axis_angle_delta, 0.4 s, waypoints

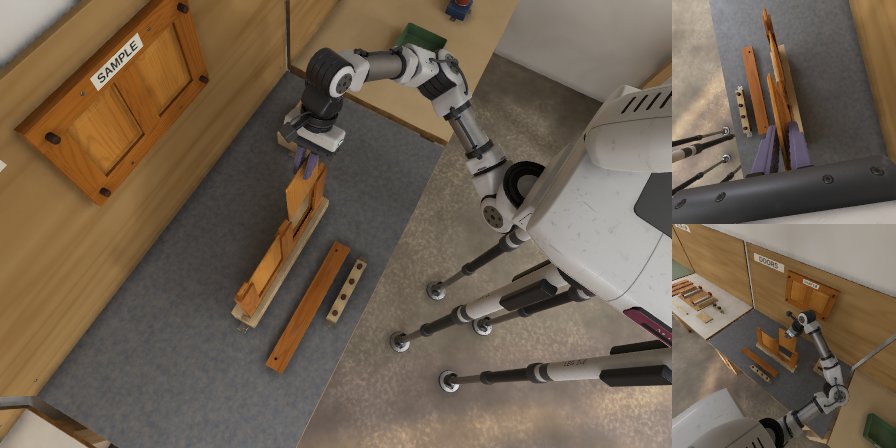R 646 299 389, -7 38 -92, 98 17 0, 14. Base. Camera 386 633 1143, 16 -35 -92, -78 -61 9

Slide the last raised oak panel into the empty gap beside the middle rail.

position: 0.0 0.0 0.6; rotation: -0.22 -0.25 0.94 0.5; gripper: 0.1
